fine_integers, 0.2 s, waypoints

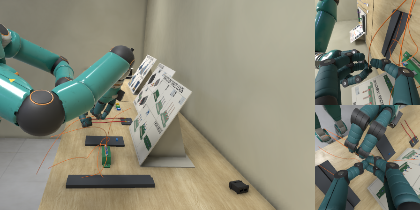R 448 -37 168, -19 53 -83, 52 77 37, 0, tips 0 -6 144, 12 4 146, -12 2 145. L 417 -44 161, 41 -88 -24, 5 28 -96, 11, tips 0 15 129, 12 -13 130, -12 -13 130. Base. Camera 421 -1020 435, 21 95 -22, 98 -19 9
44783,-3670,16790,-6774,-26349,-6868,0,0,-580,14434,1152,359,14567,-1151,222,14534,41711,-4356,16064,-2989,21961,-16597,1075,0,1452,12876,1151,-1333,12994,-1152,-1333,12996,0,0,0

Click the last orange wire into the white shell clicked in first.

44778,-3664,16790,-6773,-26347,-6874,0,0,-3,14165,1151,-216,14289,-1151,-104,14331,41699,-4341,16095,-2994,21958,-16602,1062,0,1452,12976,1152,-1333,13094,-1151,-1334,13097,19,7,1
